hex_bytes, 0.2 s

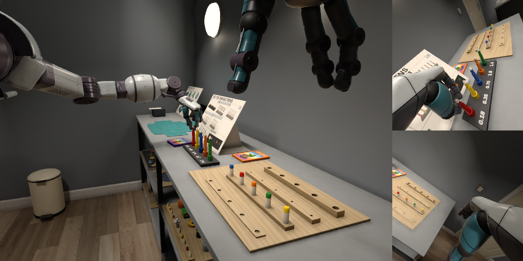R 115 10 314, 0 100 0, 93 0 37, 119, tips 21 -14 152, 30 130 154, 6 130 155. L -18 292 1303, 7 100 -2, -89 7 45, 2, tips 15 -41 154, 30 -72 155, 9 -56 87. Base. Camera 415, 0 23 97, 100 2 0

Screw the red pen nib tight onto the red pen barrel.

800800800800800800000800800800800800800800800800800800800800800800FBE8297C87F47EE82E7F9800800800800800800
